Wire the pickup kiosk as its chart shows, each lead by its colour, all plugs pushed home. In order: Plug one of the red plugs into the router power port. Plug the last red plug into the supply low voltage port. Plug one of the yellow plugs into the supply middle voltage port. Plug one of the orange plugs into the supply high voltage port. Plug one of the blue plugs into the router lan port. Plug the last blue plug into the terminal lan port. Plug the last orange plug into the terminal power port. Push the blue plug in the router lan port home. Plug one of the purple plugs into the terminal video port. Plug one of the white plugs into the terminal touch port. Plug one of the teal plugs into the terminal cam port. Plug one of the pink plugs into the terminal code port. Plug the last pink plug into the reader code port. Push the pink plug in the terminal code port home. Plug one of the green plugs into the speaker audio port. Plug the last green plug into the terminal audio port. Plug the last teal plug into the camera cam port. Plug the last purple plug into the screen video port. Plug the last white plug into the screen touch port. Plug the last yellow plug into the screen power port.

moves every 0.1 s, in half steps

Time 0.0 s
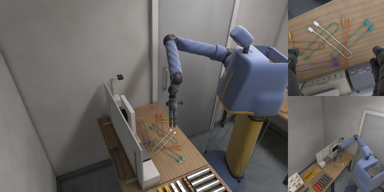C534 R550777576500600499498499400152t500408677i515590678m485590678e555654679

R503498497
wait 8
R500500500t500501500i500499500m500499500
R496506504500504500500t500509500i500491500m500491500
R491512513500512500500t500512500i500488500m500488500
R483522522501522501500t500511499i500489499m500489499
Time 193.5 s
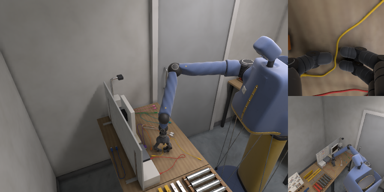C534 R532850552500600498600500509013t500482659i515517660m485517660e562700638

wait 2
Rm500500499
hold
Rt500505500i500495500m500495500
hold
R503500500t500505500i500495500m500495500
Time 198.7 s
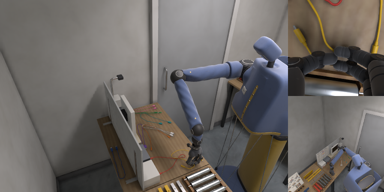C534 R590844513501600498587500550000t500491659i515505660m485505660e563698603

R519522474500484500500
R511518485500492500500
R505508494500496500500
hold
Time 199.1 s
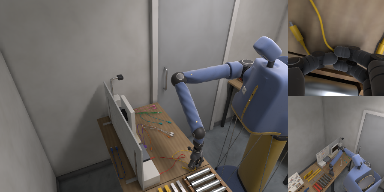C534 R592848510501600499582500557000t500491659i515505660m485505660e564701598

hold
Rt500506496i500496498m500496497
R503500497t500497498i500505499m500505499
Rt500485501i500516500m500516500
Rt500480502i500519501m500518501
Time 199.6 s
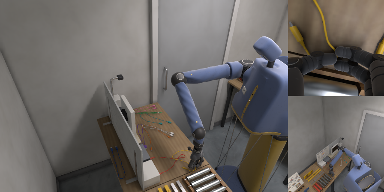C534 R592848509501600498582500557001t500487658i515511659m485510659e564701597

Rt500484502i500517501m500517501
hold
hold
Rt500499499
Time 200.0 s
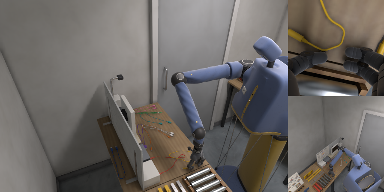C534 R592848509501600498582500557033t500471660i515527660m485527660e564701597

hold
hold
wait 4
R501490499
R501470499
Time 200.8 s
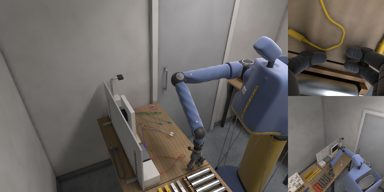C534 R592847509501600498582500557034t500471659i515528660m485527660e564701598

R496450499500504500500
R484438496500516500500
R477442495500534500500
R479462494500552500500e497492519
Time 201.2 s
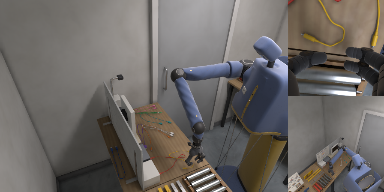C534 R588835509501600498591500542034t500471659i515528660m485527660e564695601

R484482496500562500500
R486490495500566500500
R487494496500568500500
R488492495499568501500e498522514
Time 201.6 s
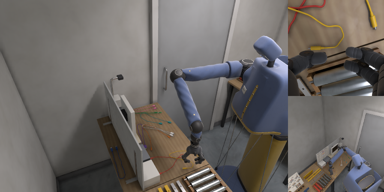C534 R585833508500600497600500493034t500471659i515528660m485527660e563698605

R489494498500568503500e499522510
R490494496500568500500e499522510
R490496496500568500500
R490500496500566503500
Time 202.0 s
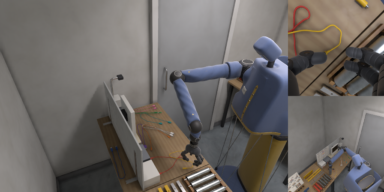C534 R582833508499600497584500445034t500471659i515528660m485527660e563703607

R487496496500566503500
R490498496499568501500
R490498496500568500500e501522501
R490498496501568501500e501488487
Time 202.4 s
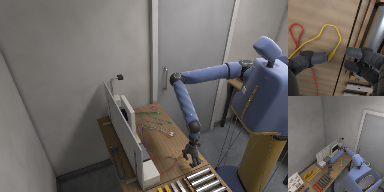C534 R579832508497600498547500412034t500471659i515528660m485527660e563708609

R488496495500568503500e501480484
R488496495500568503500e501496490
R487498496501568501500e502486483
R487498496501566501500e502484480
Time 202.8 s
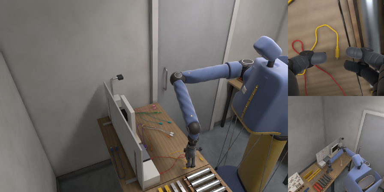C534 R576832507496600501497501400034t500471659i515528660m485527660e563704605

R484496494500564503500e501502493
R486498495499562501500e501506493
R484496496500552500500e502480483
R490496496500536500500e501480484
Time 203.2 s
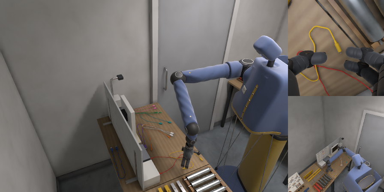C534 R573832507496600503457501410034t500471659i515528660m485527660e564702602

R494498497500520500500
R499498499500508500500
hold
hold
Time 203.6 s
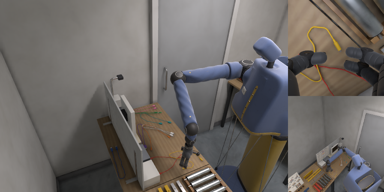C534 R572832506496600503452501413034t500471659i515528660m485527660e564701602

hold
R517498508501498501500t500506500i500495500m500495500
R532500518500490500500
R538500524499470501500t500505500i500495500m500495500
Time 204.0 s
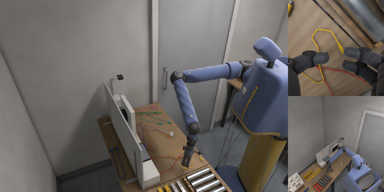C534 R576832509496600503457501410025t500476659i515524660m485523660e563701603

R536498523499452501500t500499500i500499500m500499500
R535498521500440500500t500500499i500499499m500498499e498476511
R531498520501436499500t500501500i500498500m500498500
R528498517501436499500t500501499m500498499
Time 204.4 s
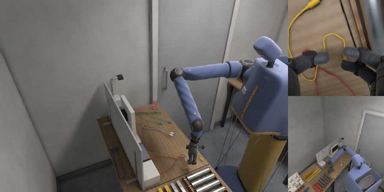C534 R582832513494600501494500400023t500476658i515522659m485521660e563696606

R527500514500438500500t500504498i500496499m500496498
R526498516500438500500t500501500i500499500m500499500e499478510
R525498515500436500500t500503499i500498499m500498499e499476513
R523498513501436499500t500499501i500501501m500502501e499476510
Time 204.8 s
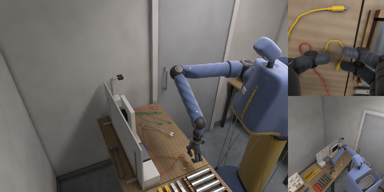C534 R588833517495600497546500411018t500479657i515519659m485519659e563691608

R523498513500436497500e499482513
R522496512499436499500t500499501e499478513
R525502515501436499500e500484508
R523498513501436499500e500480506
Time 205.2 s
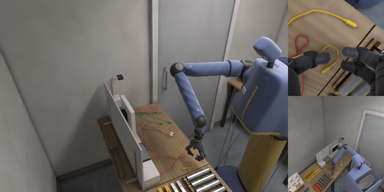C534 R592832520497600495578500438020t500478658i515520660m485521660e563687609

R523498513500436497500e500482508
R523496513499436499500e502480507
R525500515500436497500e503482500
R525498515501436499500
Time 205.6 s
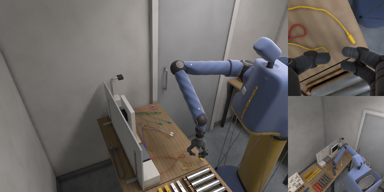C534 R597832523500600495598499481020t500478658i515520660m485521660e563682609

R523498513500436500500
R527500514501436499500
R529498516501438499500e503480494
R530498517500442497500e505480491
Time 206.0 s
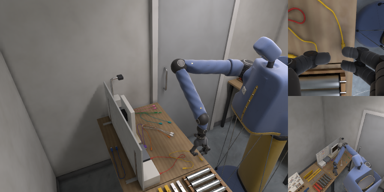C534 R603832527503600496594499534020t500478658i515520660m485521660e564678607

R529498519500448497500
R525498515501462499500
R516498506500478500500
R509498502500490500500
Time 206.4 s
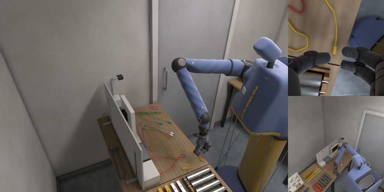C534 R607833530505600497583498556020t500478658i515520660m485521660e565675606

hold
hold
hold
R503510497
R504524496
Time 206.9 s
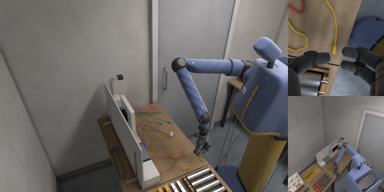C534 R607833530505600497583498556020t500478658i515520660m485521660e565675606

R504542496501500499500
R503554494501498499500e492564500
R503558494e489586515
R503554497e493574510
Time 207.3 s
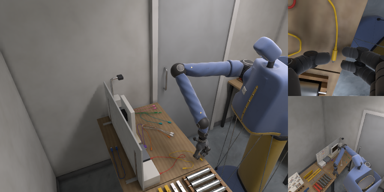C534 R607842529506600498582496557020t500478658i515520660m485521660e563688606

R503540500e497546503
R503522497e500526497
R503510497
hold
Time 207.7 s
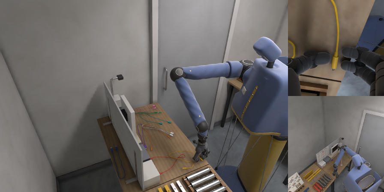C534 R607850529506600497582497557020t500478658i515520659m485521660e563694605

hold
Rt500504501i500497501m500496500
Ri500496501
Rt500504501i500496501m500495500
